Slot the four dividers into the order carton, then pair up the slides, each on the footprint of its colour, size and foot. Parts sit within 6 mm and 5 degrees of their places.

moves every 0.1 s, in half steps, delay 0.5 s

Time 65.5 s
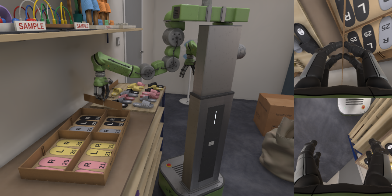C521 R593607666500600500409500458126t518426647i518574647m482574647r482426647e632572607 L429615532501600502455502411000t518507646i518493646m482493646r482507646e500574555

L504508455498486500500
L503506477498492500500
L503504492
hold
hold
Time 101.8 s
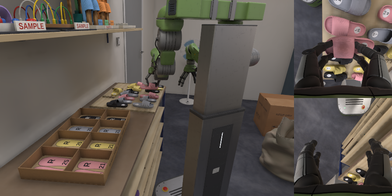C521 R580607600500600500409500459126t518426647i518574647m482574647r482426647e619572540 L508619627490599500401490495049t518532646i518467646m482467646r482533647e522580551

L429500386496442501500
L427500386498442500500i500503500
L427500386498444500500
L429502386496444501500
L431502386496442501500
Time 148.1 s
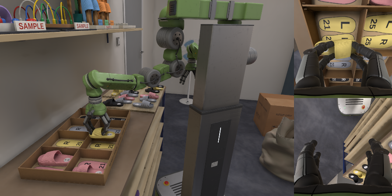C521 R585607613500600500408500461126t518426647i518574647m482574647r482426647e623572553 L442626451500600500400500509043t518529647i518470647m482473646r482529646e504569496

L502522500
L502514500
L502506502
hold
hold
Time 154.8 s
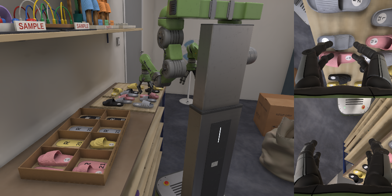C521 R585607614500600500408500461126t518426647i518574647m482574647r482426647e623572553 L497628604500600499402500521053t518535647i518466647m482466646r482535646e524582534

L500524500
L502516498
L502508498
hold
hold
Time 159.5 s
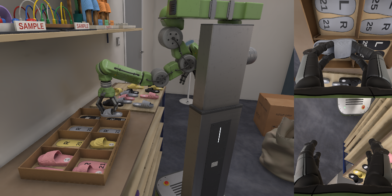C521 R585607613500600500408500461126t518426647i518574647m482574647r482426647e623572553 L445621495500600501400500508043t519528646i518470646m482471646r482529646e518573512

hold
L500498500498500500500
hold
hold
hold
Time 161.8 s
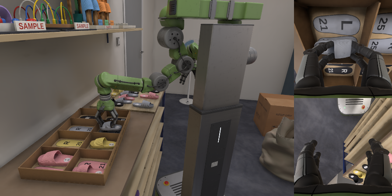C521 R585607613500600500408500461126t518426647i518574647m482574647r482426647e623572553 L445637487501600500400501508042t519528646i518470647m482471646r482528646e518579511

hold
Lt500499500i501502500m501503500r501497500
Li500501500m500501500r500499500
Lt500501500i500499500m500499500r500501500
Lt500502500i500499500m500498500r500501500
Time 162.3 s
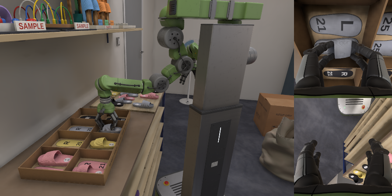C521 R585607613500600500408500461126t518426647i518574647m482574647r482426647e623572553 L445639487500600500400500508042t519528646i518470646m482471646r482528646e518580511

Lt500503500i500498500m500498500r500502500
Li500497500m500497500r500502500
Lt500502500i500498500r500502500
Lt500502500i500499500m500499500
L500498500
L500488500
L502476500
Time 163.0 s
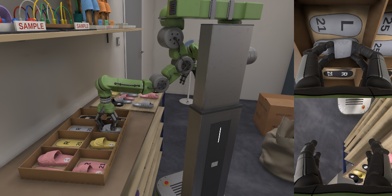C521 R585607613500600500408500461126t518426647i518574647m482574647r482426647e623572553 L445639487500600500400500508046t519530646i518468647m482469646r482530646e518580511

L502460500
L502448500r500501500
L503442506t500501500m500499500
L502446516
L504462544500500500500
L503478572
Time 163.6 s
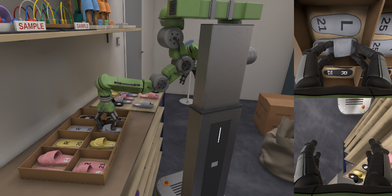C521 R585607613500600500408500461126t518426647i518574647m482574647r482426647e623572553 L445637487500600500400500508049t519532646i518467647m482468646r482532646e518580511

L505490600500502500500
L505496618
L506500624502502500500
L506500626502502500500
L506498626502502500500
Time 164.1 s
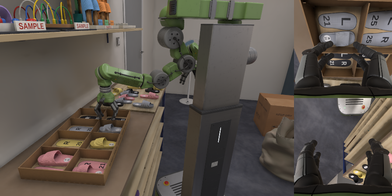C521 R585607613500600500408500461126t518426647i518574647m482574647r482426647e623572553 L446624491500600500400500508050t519533646i518467647m482467646r482532646e518575512

L506500626502502500500
L506500624502502500500
L506500626502502500500
L506500628
L504500627502502500500
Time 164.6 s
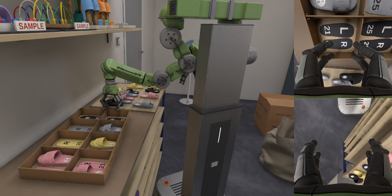C521 R585607614500600500408500461126t518426647i518574647m482574647r482426647e623572553 L447623524500600499401500510050t519533646i518467647m482467646r482532646e521577517

L504500625
L506502622504502499500
L505506616
L505510602502502502500
L504512578
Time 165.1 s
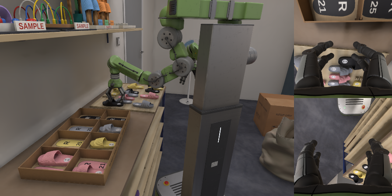C521 R585607614500600500408500461126t518426647i518574647m482574647r482426647e623572553 L448623557500600499401500512050t519533646i518467647m482467646r482532646e514578525

L503512556
L500510532
L500506514
L501502504502502500500
L502500500
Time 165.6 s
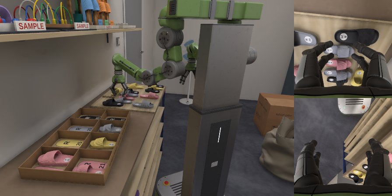C521 R585607614500600500408500461126t518426647i518574647m482574647r482426647e623572553 L450625587500600499401500513050t519533646i518467647m482467646r482532646e506578538

hold
hold
hold
L502504498t500503500i500497500m500497500r500503500
L501512496
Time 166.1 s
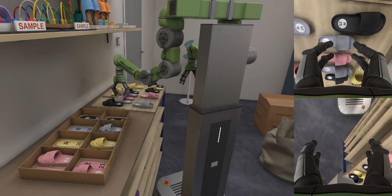C521 R585607614500600500408500461126t518426647i518574647m482574647r482426647e623572553 L450627593500600500401500514050t519533646i518467647m482467646r482532646e505578541

L503522496
L503528496i500499500
L502532498
L502532500
L502526500
L502516498
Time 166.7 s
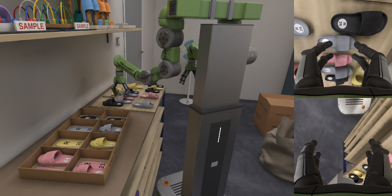C521 R585607614500600500408500461126t518426647i518574647m482574647r482426647e623572553 L450629593500600500401500514054t519535646i518465646m482465646r482534646e505579541

L500508498
hold
hold
hold
Lt500495500i500505500m500505500r500496500
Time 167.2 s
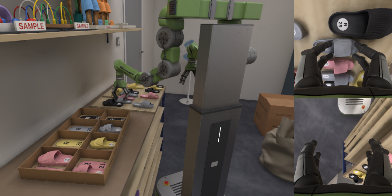C521 R585607614500600500408500461126t518426647i518574647m482574647r482426647e623572553 L450637593500600500401500514055t519536646i518465646m482464646r482535646e505582540

L502500498t500490500
Lt500496500i500505500r500496500
Lt500496500i500505500m500499500r500496500
Lt500501500i500500501m500499500r500496500
L502498500i500499500r500496500
L502488500t500499500i500502499m500501500r500500501
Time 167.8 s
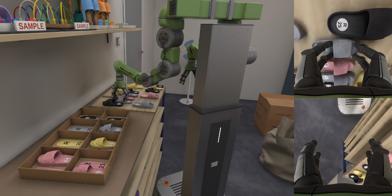C521 R585607614500600500408500461126t518426647i518574647m482574647r482426647e623572553 L450638593500600500401500514048t519531646i518468647m482467646r482533646e505583540

L502476500t500496499i500507498m500506499r500496499
L502458500
L502446498r500495499
L501440496
L503442490t500497500
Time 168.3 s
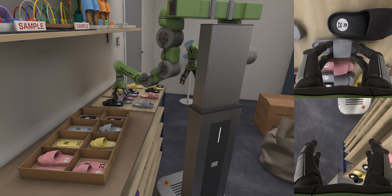C521 R585607614500600500408500461126t518426647i518574647m482574647r482426647e623572553 L450637593500600500401500514046t519530646i518468647m482466646r482529646e505583540

L500454470
L499470444500498500500
L499486409
L497494383
L496498372500498498500
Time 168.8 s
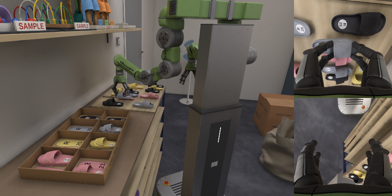C521 R585607614500600500408500461126t518426647i518574647m482574647r482426647e623572553 L450624592500600500401500514043t519529646i518470646m482468646r482529646e505578540

L495500368
L495500368498498500500
L495502366
L495500368498498500500
L497500365
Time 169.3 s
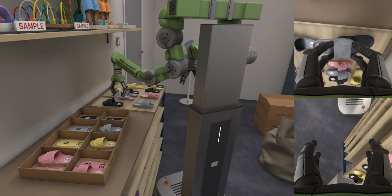C521 R585607614500600500408500461126t518426647i518574647m482574647r482426647e623572553 L449620572500600501401500513042t519529646i518471646m482468646r482528646e510577531

L495500366498498500500
L495500366496498501500
L495500366496496501500
L495500366
L495500366
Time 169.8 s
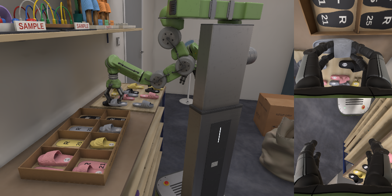C521 R585607614500600500408500461126t518426647i518574647m482574647r482426647e623572553 L447620534500600502401500511042t519529646i518471646m482469646r482528646e520577518

L495502368498498500500
L496504377
L496506390
L497510414e477492475
L498512438498498500500e484494482
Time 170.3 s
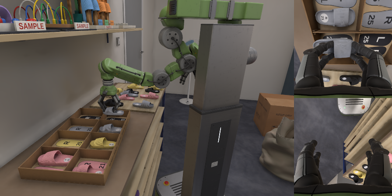C521 R585607614500600500408500461126t518426647i518574647m482574647r482426647e623572553 L446620499500600501400500509042t519529646i518471646m482469646r482528646e519575513

L499510464
L502506484
hold
L502498500498500500500
L500498500t500497499i500503500m500503500
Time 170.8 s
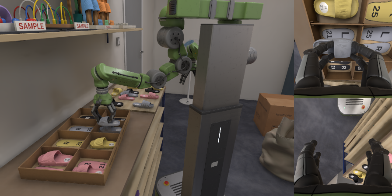C521 R585607613500600500408500461126t518426647i518574647m482574647r482426647e623572553 L444622474500600501400500508041t519529646i518471646m482469646r482528646e513573507

hold
L502500500
L502504500
L500510502500498500500
L500520502
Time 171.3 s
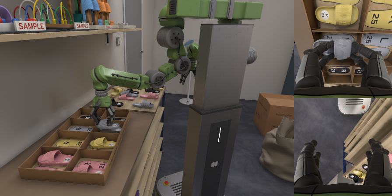C521 R585607613500600500408500461126t518426647i518574647m482574647r482426647e623572553 L444623472500600500400500507041t519529646i518472646m482469646r482528646e512573506

L500530502500498500500
L502538500
L502542500
L502542500
L502538500
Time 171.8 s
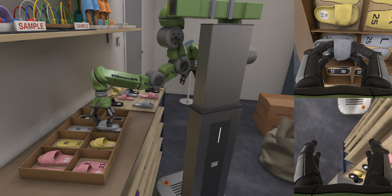C521 R585607613500600500408500461126t518426647i518574647m482574647r482426647e623572553 L444626472500600500400500506041t519528646i518471646m482469646r482528646e512574506

L502528500
L502516500
L502506500
hold
hold
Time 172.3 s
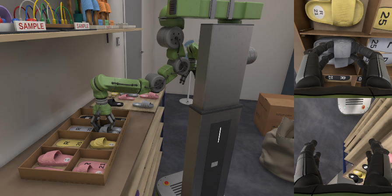C521 R585607613500600500408500461126t518426647i518574647m482574647r482426647e623572553 L444636472500600500400500506041t519528646i518471646m482469646r482528646e512578506

Lt500499500i500502500m500502500r500499500
Lt500499500i500499500m500500501r500499500
Lt500501500m500499500r500501500
Lt500502500i500498500m500498500r500502500
Lt500503500i500497500m500497500r500503500
hold
Lt500502500m500499500r500502500
Lm500501500r500502500
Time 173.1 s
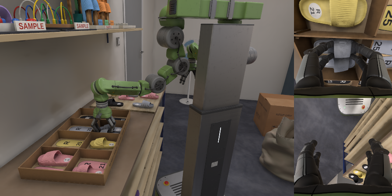C521 R585607613500600500408500461126t518426647i518574647m482574647r482426647e623572553 L444639472500600500400500506042t519528646i518470647m482468647r482528646e513580506

L500494500t500501500r500502500
L500484500
L502468500r500501500
L502452500r500501500
L502442504
L503440510t500501500
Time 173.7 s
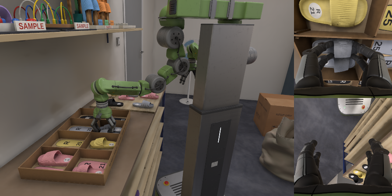C521 R585607613500600500408500461126t518426647i518574647m482574647r482426647e623572553 L444639472500600500400500506048t519532646i518468647m482466647r482531646e513580506

L504448532i500499500
L504464566500500498500
L504480598500502498500
L505492620
L509498634501502496500
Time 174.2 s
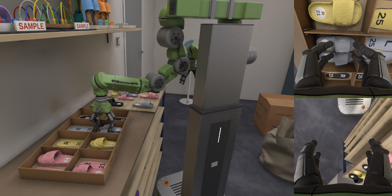C521 R585607613500600500408500461126t518426647i518574647m482574647r482426647e623572553 L444628473500600500400500506048t519532646i518468646m482467647r482532646e513576507

L510500638501502496500
L509500636501502496500
L509502636502504498500
L508500638502504498500
L510500638
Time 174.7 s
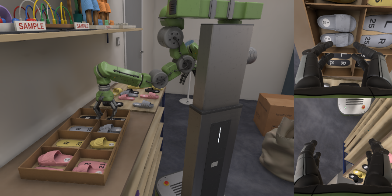C521 R585607613500600500408500461126t518426647i518574647m482574647r482426647e623572553 L445622491501600499400501507050t519533646i518467646m482467647r482532646e517575512

L510500638504502498500
L510500638503502496500
L509500636
L509500636502502498500
L511498636502504498500
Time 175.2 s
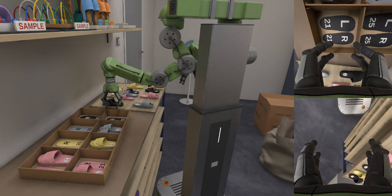C521 R585607613500600500408500461126t518426647i518574647m482574647r482426647e623572553 L447622531504600498401504510050t519533646i518467646m482467647r482532646e518576519

L511498638504504498500
L511498638504502498500
L511498636502502498500
L511498638502502498500
L511500636502502498500
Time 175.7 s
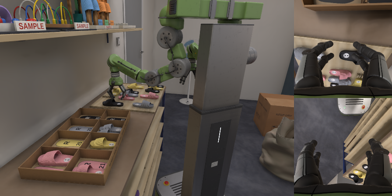C521 R585607614500600500408500461126t518426647i518574647m482574647r482426647e623572553 L450622566506600498401506511050t519533646i518467646m482467647r482532646e509576530

L510502630504502498500
L511506620504502499500
L508510598504502499500
L507512574
L504510546
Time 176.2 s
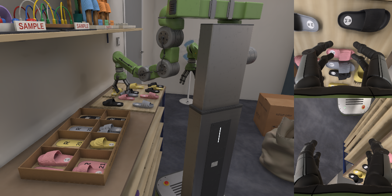C521 R585607614500600500408500461126t518426647i518574647m482574647r482426647e623572553 L453622602509600497401509514050t519533646i518467646m482467647r482532646e499573551

L503506524
L501504508
hold
hold
hold
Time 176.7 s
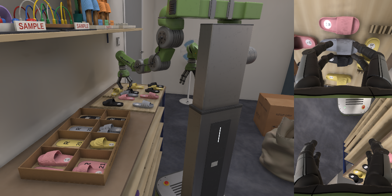C521 R585607614500600500408500461126t518426647i518574647m482574647r482426647e623572552 L456625628511599497402511516050t519533646i518467646m482467647r482532646e494566568

hold
hold
L499498496
hold
hold
hold
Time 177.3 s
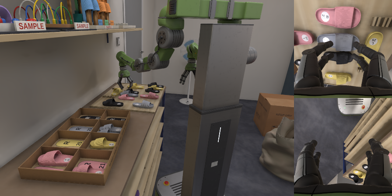C521 R585607614500600500408500461126t518426647i518574647m482574647r482426647e623572552 L456626630510599498402510516050t519533646i518467646m482467647r482532646e494566568

L502504498500502500500t500506500i500494500m500495500r500506500e498510502
L504510498
L504518498i500495500
L502524498i500498500
L502530498
L502528498m500499500
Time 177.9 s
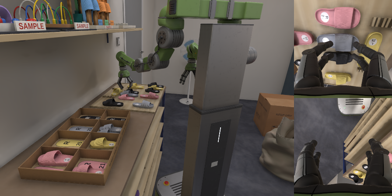C521 R585607614500600500408500461126t518426647i518574647m482574647r482426647e623572552 L455626630510599498402510516050t519533646i518467646m482467647r482532646e494566568

L502520500
L502514498
L502506498
hold
hold
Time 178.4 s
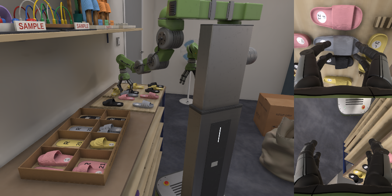C521 R585607614500600500408500461126t518426647i518574647m482574647r482426647e623572552 L456633630510599498402511516061t519539646i518462646m482462647r482538646e494569568

Lt500497500i500503500m500503500r500497500
L502500498t500495500i500505500m500505500r500495500
Lm500505500
Lt500495500i500505500m500505500r500495500
Lt500499500i500503500m500503499r500498500
Lt500498500i500504499m500505499r500496500
L502488498i500504499
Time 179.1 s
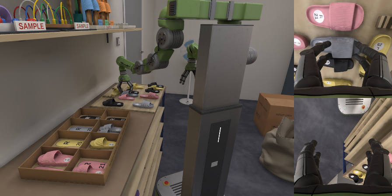C521 R585607614500600500408500461126t518426647i518574647m482574647r482426647e623572552 L456636630510599498402510516060t519538646i518462646m482462647r482538646e494570568

L502476498
L502458500
L502444500i500502500r500496499
L501436496
L499442490m500503500
L492454469
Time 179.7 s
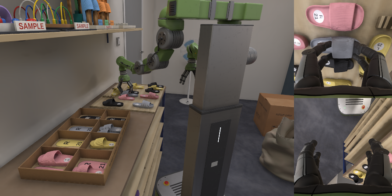C521 R585607614500600500408500461126t518426647i518574647m482574647r482426647e623572552 L456635630510599498402510516051t519534646i518467646m482467646r482534647e494570568

L483470444
L472486411
L462494388500498498500i500503500
L458500374
L457500370498498500500
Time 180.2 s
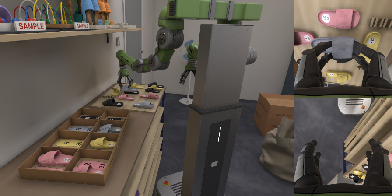C521 R585607614500600500408500461126t518426647i518574647m482574647r482426647e623572552 L455621629510599499402510516051t519534646i518467646m482467647r482533646e494567566

L459500370498498500500
L457500370498498500500
L457500370
L457500370498498498500
L457500370
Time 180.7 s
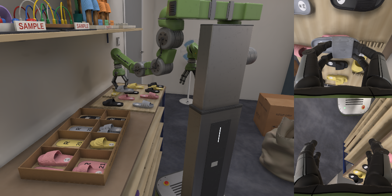C521 R585607613500600500408500461126t518426647i518574647m482574647r482426647e623572553 L446618603511599500402511515050t519533646i518467647m482467647r482533646e494572549

L457500370498498500500
L457498370
L457498370498498500500
L458498372498496500500
L458498372
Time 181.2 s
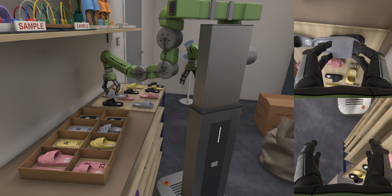C521 R585607614500600500408500461126t518426647i518574647m482574647r482426647e623572553 L436618573511599500402511514050t519533646i518468647m482467647r482533646e495572536

L458498372
L458498372498498502500
L459498370
Re500502500 L460498372498498502500e460476453
L460496374
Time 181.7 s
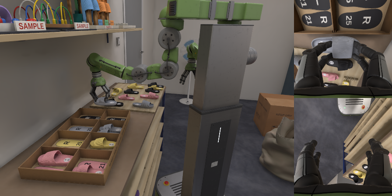C521 R585607614500600500408500461126t518426647i518574647m482574647r482426647e623572553 L423618536511599500401511511050t519533646i518468647m482467647r482533646e490569522

L460498374498498502500
L461502384
L465504396498498502500
L474506419
L483508444
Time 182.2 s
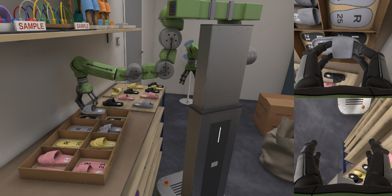C521 R585607614500600500408500461126t518426647i518574647m482574647r482426647e623572553 L412619506511599500401511510050t519533646i518468647m482467647r482533646e482566512

L490508469
L496504486
hold
L502498500
hold
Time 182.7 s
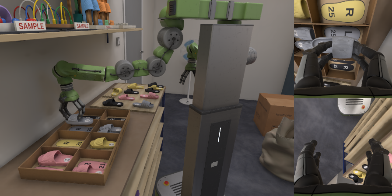C521 R585607613500600500408500461126t518426647i518574647m482574647r482426647e623572553 L403620478511599500401511508049t519533646i518468647m482467647r482533646e470559499

hold
hold
hold
L504498501
hold
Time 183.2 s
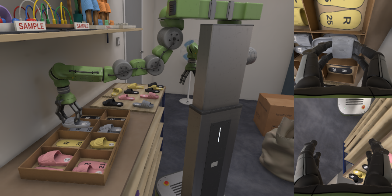C521 R585607613500600500408500461126t518426647i518574647m482574647r482426647e623572553 L401621474510599499401510508049t519533646i518468647m482467647r482533646e468558497

L504498501
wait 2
L502504502
L502512502t500498499
L502522502500500498500
L502530502
L502538502
